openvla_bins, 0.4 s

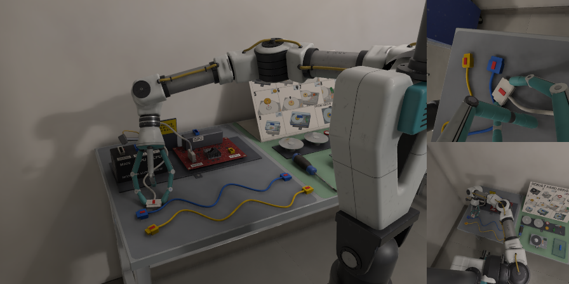R -168 161 942, 6 99 -9, -10 10 99, 61, tips 0 54 154, 25 14 201, -26 14 201. Base. Camera 607, 1 -89 -47

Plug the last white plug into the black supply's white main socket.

132 97 119 128 109 136 67 128 128 128 128 128 128 128 128 128 128 128 128
